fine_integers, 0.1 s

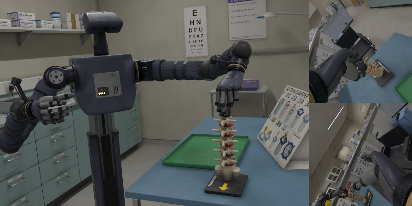R 577 -237 354, 36 92 17, 93 -35 -9, 96, tips 15 -12 123, 21 106 124, 4 106 125, -13 107 122, -28 104 102. L 673 268 263, 0 0 -100, -48 88 0, 23, tips 15 -28 124, 24 -66 126, 6 -65 125, -10 -41 57, -22 -41 52. Camera 1570 -343 492, -92 36 -17, 38 92 -7
57654,-23722,35353,-13471,-8300,-15067,9600,1495,-1202,12307,2111,10564,12424,395,10632,12533,-1255,10667,12163,-2814,10436,10223,67251,26814,26262,-7812,30383,53,2283,1526,-2768,12448,2359,-6576,12558,575,-6527,12508,-951,-4128,5711,-2159,-4105,5172

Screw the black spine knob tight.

57700,-23711,35334,-13462,-8304,-15057,9600,1492,-1200,12307,2113,10562,12425,393,10631,12533,-1256,10666,12164,-2815,10434,10224,67253,26727,26244,-6097,30859,81,2143,1526,-2668,12448,2359,-6676,12558,575,-6628,12508,-964,-4072,5725,-2099,-4027,5235
